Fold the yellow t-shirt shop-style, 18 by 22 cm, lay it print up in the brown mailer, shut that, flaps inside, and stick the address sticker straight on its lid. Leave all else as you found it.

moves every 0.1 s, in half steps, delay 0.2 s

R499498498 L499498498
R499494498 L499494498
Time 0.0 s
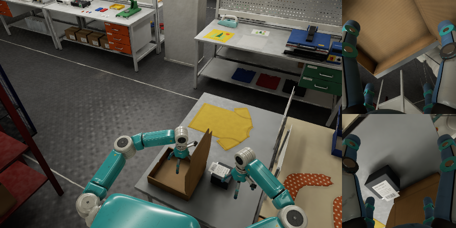C542 R573772421500600501405499532126t500427623i572500623m500572623r428500623e608736358 L506779462501600501595499468126t500573623i573500623m500427623r427500623e434738452

R500488497e500494500 L499488498e499490498
R500478497e500486500 L500478497e500478497
R499470498e500478500 L500468497e500468497
R499462498e498470501 L500462497e499462496
R499454498e498466501 L499456498e499458496
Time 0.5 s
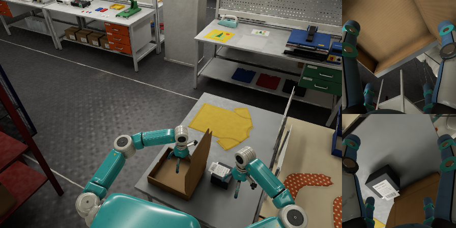C542 R573769420500600501405499532126t500427623i572500623m500572623r428500623e607733358 L506776462501600501595499468126t500573623i573500623m500427623r427500623e434733452

R499448498e498462501 L499448498e501454494
R499452498e498462501 L499450498e499456496
R499458496e500466500 L500458497e500460497
R500458497e500462500 L500458497e500458497
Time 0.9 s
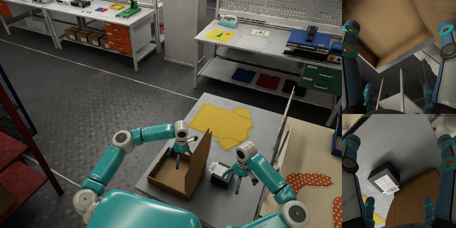C542 R573759421500600501405499532126t500427623i572500623m500572623r428500623e607725359 L506766462501600500595499468126t500573623i573500623m500427623r427500623e435724451

R499452498e500458500 L499452498e500454497
R499452498e500456500 L499452498e500454497
R499454498e500458500 L499454498e500456497
R499454498e500458500 L500454497e500456497
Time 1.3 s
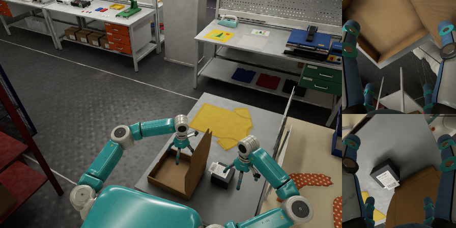C542 R573749420499600501405499532126t500427623i572500623m500572623r428500623e607716359 L506757462501600501595499468126t500573623i573500623m500427623r427500623e435714450

R499452498e500458500 L499454498e499454498
R500452497e500458500 L499452498e499454498
R500452497e500456500 L499450498e499454498
R499452498e500456500 L500452497e500454497
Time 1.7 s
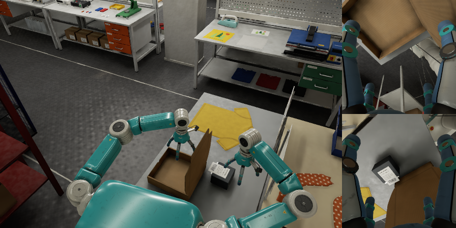C542 R573740421499600501405499532126t500427623i572500623m500572623r428500623e607707359 L506748462501600501595499468126t500573623i573500623m500427623r427500623e435704450

R499456498e500460500 L500458497e500458500
R499456498e500460500 L499456498e500458500
R500452497e500458500 L499452498e499454498
R500456497e500460500 L499454498e499456498
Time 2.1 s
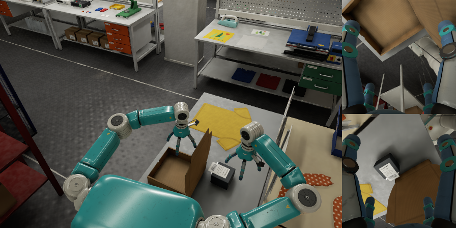C542 R573730421499600500405499532126t500427623i572500623m500572623r428500623e607698359 L506738462501600501595499468126t500573623i573500623m500427623r427500623e435694449

R499458498e500462500 L499458498e500460500
R499456498e500460500 L499456498e500458500
R499456498e500460500 L499456498e500458500
R499456498e500460500 L499454498e500458500
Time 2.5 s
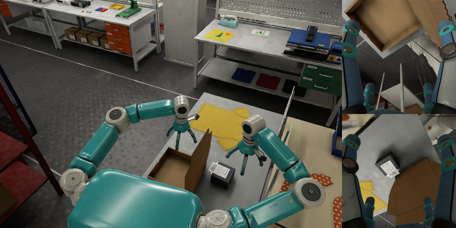C542 R573721421500600501405499532126t500427623i572500623m500572623r428500623e607689359 L506729462501600501595499468126t500573623i573500623m500427623r427500623e435685449

R499458498e500462500 L500458497e500460500
R499456498e500462500 L500456497e500458500
R500456497e500462500 L499458498e500458500
R500460497e500464500 L499460498e498460501
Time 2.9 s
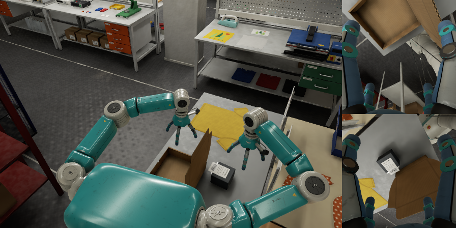C542 R573712421500600501405499532126t500427623i572500623m500572623r428500623e607680359 L506720462501600501595499468126t500573623i573500623m500427623r427500623e435676449

R499468498e502466499 L499468498e498464501
R497478497e502476499 L500476497e498474501
R497488497
R499494498 L500494497
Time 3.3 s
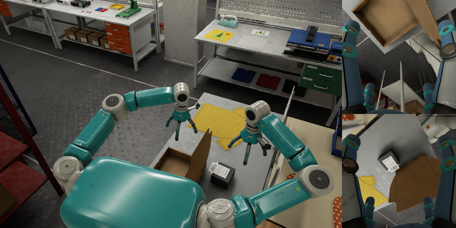C542 R573705421499600501405499532126t500427623i572500623m500572623r428500623e607673359 L506713462501600501595499468126t500573623i573500623m500427623r427500623e435668449

hold
hold
hold
E502501
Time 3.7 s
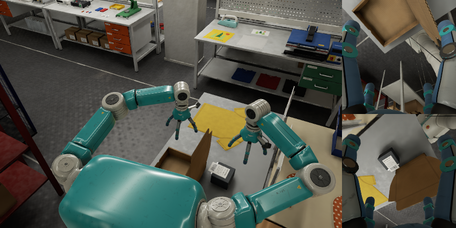C542 R573704421499600500405499532126t500427623i572500623m500572623r428500623e607673359 L506712462501600500595499468126t500573623i573500623m500427623r427500623e435668449

R500496497 E519511
E549527
E582546
E605559
E609562
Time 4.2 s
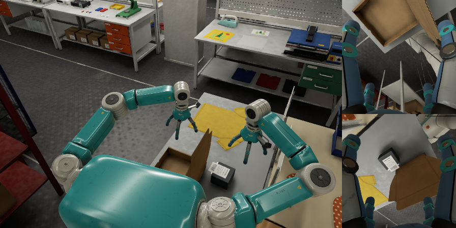C542 R573704421499600501405499532126t500427623i572500623m500572623r428500623e607673359 L506712462501600501595499468126t500573623i573500623m500427623r427500623e435668449

E594553
E562534
hold
hold
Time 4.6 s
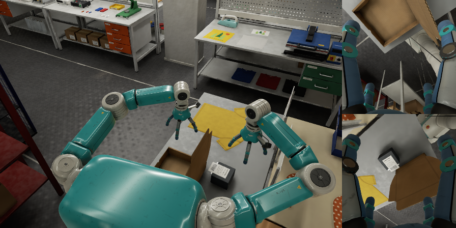C542 R573704421499600501405499532126t500427623i572500623m500572623r428500623e607673359 L506712462501600501595499468126t500573623i573500623m500427623r427500623e435668449

hold
hold
hold
hold
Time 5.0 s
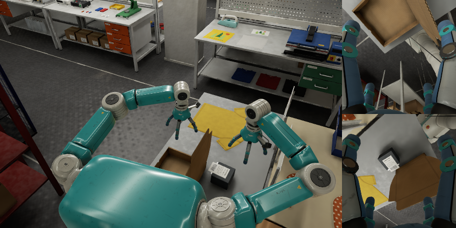C542 R573704421500600501405499532126t500427623i572500623m500572623r428500623e607673359 L506712462501600501595499468126t500573623i573500623m500427623r427500623e435668449

E501501
E515506
E544517
E579530
E608541
E623547
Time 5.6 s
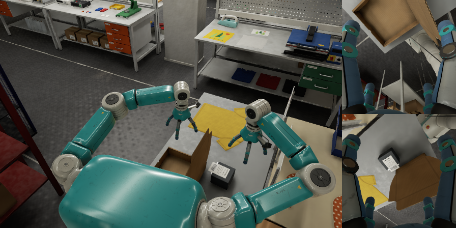C542 R573704421499600501405499532126t500427623i572500623m500572623r428500623e607673359 L506712462501600501595499468126t500573623i573500623m500427623r427500623e435668449

E621546
E602539
E569526
hold
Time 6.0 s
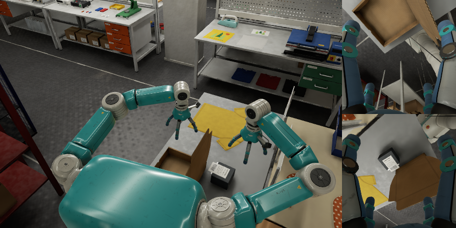C542 R573704421500600501405499532126t500427623i572500623m500572623r428500623e607673359 L506712462501600501595499468126t500573623i573500623m500427623r427500623e435668449

hold
hold
hold
hold
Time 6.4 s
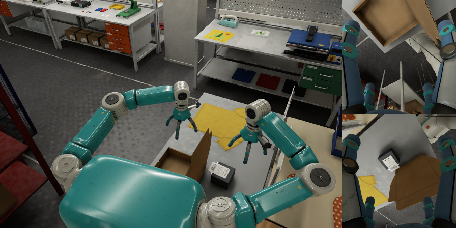C542 R573704421499600501405499532126t500427623i572500623m500572623r428500623e607673359 L506712462501600501595499468126t500573623i573500623m500427623r427500623e435668449

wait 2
E493500
E475500
E451500
E423500
E397500
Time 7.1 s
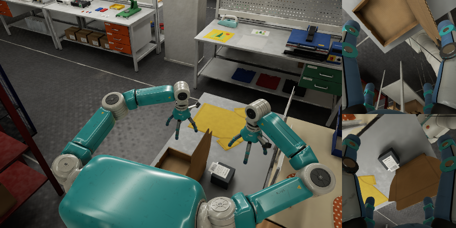C542 R573704421499600501405499532126t500427623i572500623m500572623r428500623e607673359 L506712462501600501595499468126t500573623i573500623m500427623r427500623e435668449

E373500
E353500
E338500
E330500
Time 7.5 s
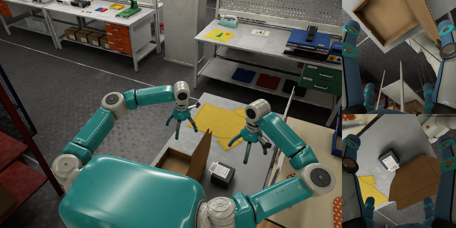C542 R573704421500600501405499532126t500427623i572500623m500572623r428500623e607673359 L506712462501600501595499468126t500573623i573500623m500427623r427500623e435668449

E326500
E329500
E338500
E352500
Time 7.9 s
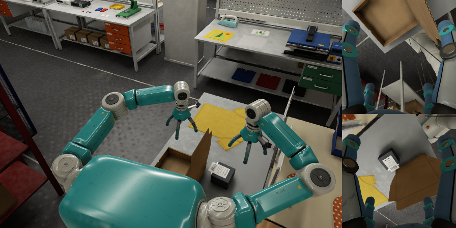C542 R573704421500600501405499532126t500427623i572500623m500572623r428500623e607673359 L506712462501600501595499468126t500573623i573500623m500427623r427500623e435668449

E371500
E394500
E421500
E451500
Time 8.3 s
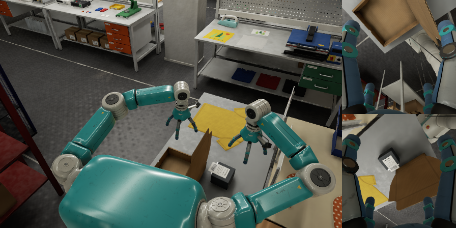C542 R573704421500600501405499532126t500427623i572500623m500572623r428500623e607673359 L506712462501600501595499468126t500573623i573500623m500427623r427500623e435668449

hold
hold
hold
hold
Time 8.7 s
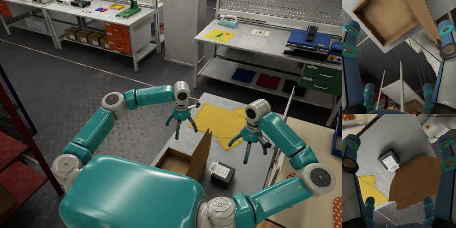C542 R573704421499600501405499532126t500427623i572500623m500572623r428500623e607673359 L506712462501600501595499468126t500573623i573500623m500427623r427500623e435668449

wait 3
E510499
E534497
E567494
E600492
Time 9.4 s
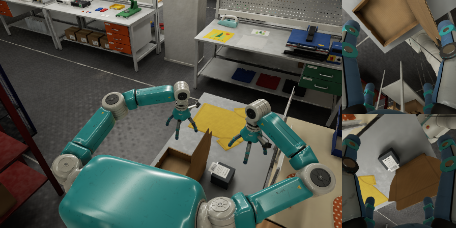C542 R573704421499600501405499532126t500427623i572500623m500572623r428500623e607673359 L506712462501600501595499468126t500573623i573500623m500427623r427500623e435668449

E626490
E639488
E640488
E626489
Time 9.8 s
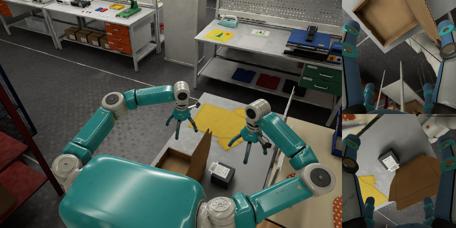C542 R573704421499600501405499532126t500427623i572500623m500572623r428500623e607673359 L506712462501600501595499468126t500573623i573500623m500427623r427500623e435668449

E601492
E566495
hold
hold
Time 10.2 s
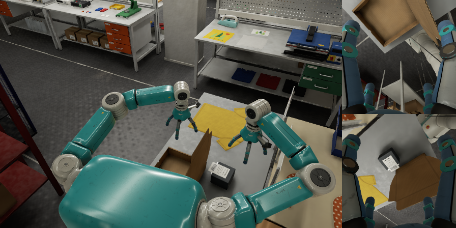C542 R573704421499600501405499532126t500427623i572500623m500572623r428500623e607673359 L506712462501600501595499468126t500573623i573500623m500427623r427500623e435668449

hold
hold
hold
hold
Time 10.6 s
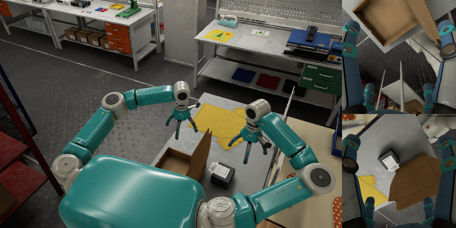C542 R573704421499600501405499532126t500427623i572500623m500572623r428500623e607673359 L506712462501600501595499468126t500573623i573500623m500427623r427500623e435668449

hold
B494500500
B481500500
B467500500
B455500500
B449500500
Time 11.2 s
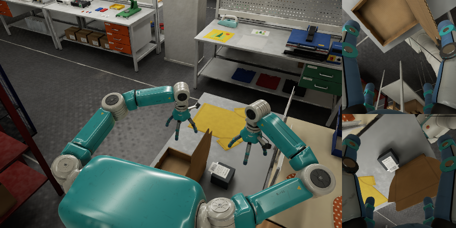C542 R572705417499600500405499532126t500427623i572500623m500572623r428500623e604673351 L505713459501600500595499468126t500573623i573500623m500427623r427500623e432668442

B450500500
B456500500
B468500500
B484500500
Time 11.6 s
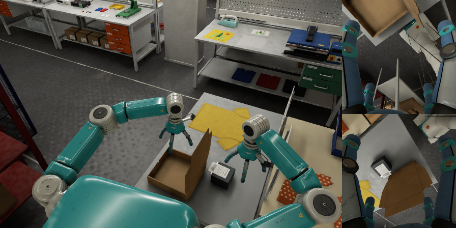C542 R564704394500600501405499532126t500427623i572500623m500572623r428500623e598673332 L497711436501600501595499468126t500573623i573500623m500427623r427500623e426668422

B495500503
B501500510
B504500522
R497496497 L497496497 B505501532
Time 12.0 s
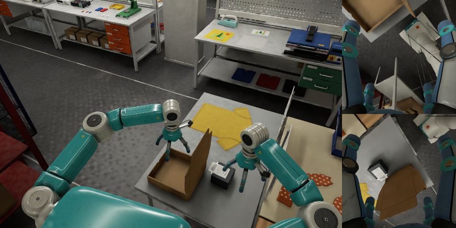C542 R562704390500600501405499531126t500427623i572500623m500572623r428500623e597673330 L495712431501600501595499468126t500573623i573500623m500427623r427500623e424668418

L494496494 B507502539
R498496499 B509504545
L499500504 B511505552
R499500506 B512506558
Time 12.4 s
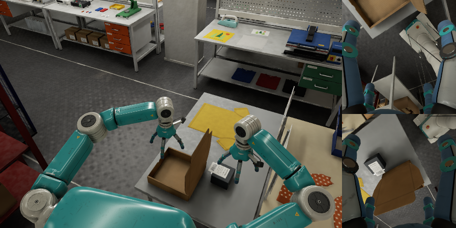C542 R556704402499600501402499522126t500427623i572500623m500572623r428500623e596673348 L485712436501600501598499478126t500573623i573500623m500427623r427500623e414668417

B512507560
R498498498 B513510559
B514513561
B515515562
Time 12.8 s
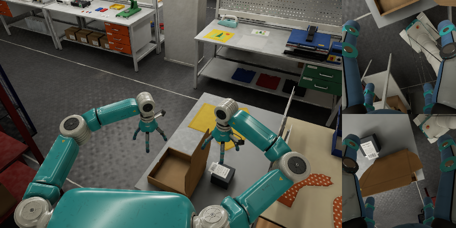C542 R540704427499600500400499501126t500427623i572500623m500572623r428500623e589673384 L463712446501600501600499499126t500573623i573500623m500427623r427500623e397668411

B517517562
B518520562
L500498500 B518522559
B517525558
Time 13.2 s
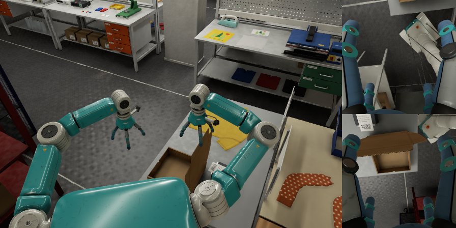C542 R514704450499600500403499477126t500427623i572500623m500572623r428500623e573673421 L436712450500600501597499523126t500573623i573500623m500427623r427500623e380668401

B516527554
B515530550
B514532546
B513534540
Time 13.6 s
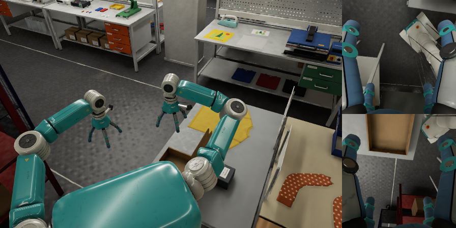C542 R485704468499600500411499455126t500427623i572500623m500572623r428500623e550673453 L409712450500600501589499545126t500573623i573500623m500427623r427500623e366668389

B512536533
B510538526
B507540519
B505542511
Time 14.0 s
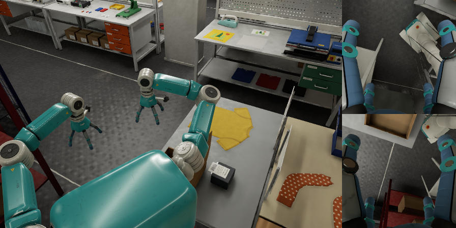C542 R460704478499600500420499440126t500427623i572500623m500572623r428500623e528673473 L388712446500600501580499560126t500573623i573500623m500427623r427500623e357668379

R504496495 B503543501
B501544492
R507496495
hold
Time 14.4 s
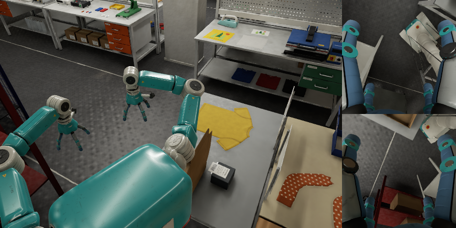C542 R448704481500600500425499434126t500427623i572500623m500572623r428500623e519673480 L379712444500600501575499566126t500573623i573500623m500427623r427500623e354668376

hold
hold
L498498499
hold
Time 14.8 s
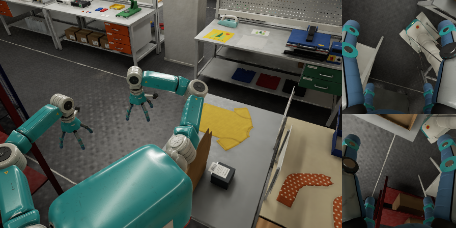C542 R453704481499600500423499436126t500427623i572500623m500572623r428500623e522673478 L382712446500600501577499564126t500573623i573500623m500427623r427500623e355668378

hold
hold
hold
hold
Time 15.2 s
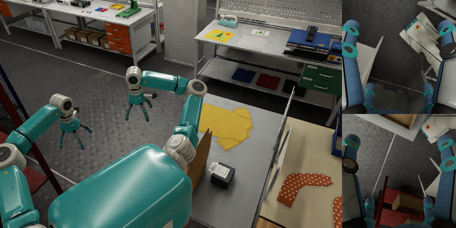C542 R451704481499600500424499436126t500427623i572500623m500572623r428500623e522673478 L381712446500600501577499564126t500573623i573500623m500427623r427500623e355668378

B501500502
B506500512
B511500533
R492500501 L493500499 B515501548
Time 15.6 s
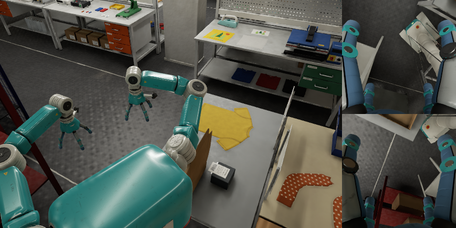C542 R453704482499600500423500437126t500427623i572500623m500572623r428500623e520673480 L382712447500600501578499563126t500573623i573500623m500427623r427500623e353668379

B517501540
B515503530
L510496502 B509504512
L511494498 B505506498
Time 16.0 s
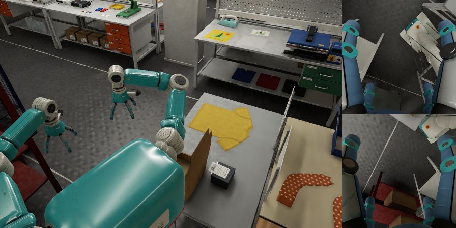C542 R426704486500600500434500425126t500427623i572500623m500572623r428500623e495673495 L361712440500600501566499575126t500573623i573500623m500427623r427500623e346668369

R511494491 B509506496
B518506497
B528506493
L486504509 B538504486
